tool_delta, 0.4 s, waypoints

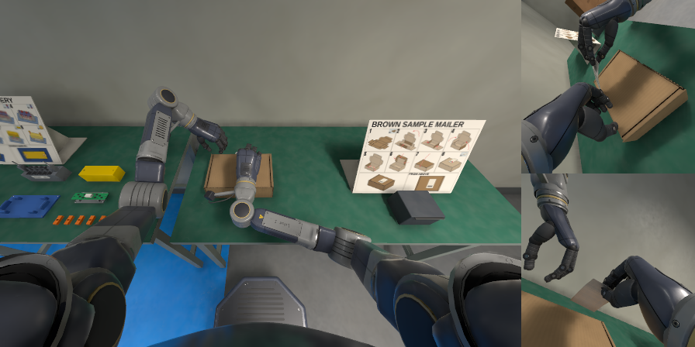R -53 458 440, 2 50 87, 6 -87 50, 0, tips 15 41 123, 21 51 126, 4 52 125, -13 48 121, -28 49 110. L -183 496 497, 2 99 15, -99 0 14, 30, tips 15 -25 124, 21 -70 125, 4 -69 125, -12 -70 122, -27 -72 109. Base. Head 0 53. Camera 646, 0 80 61, 100 0 0

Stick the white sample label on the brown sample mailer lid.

R512486509500501495500t501510496i499492497m500498499r501500500l500500500 L499502501500500500501i500500500m500499500r500499500l500500500 B500500500 E499500
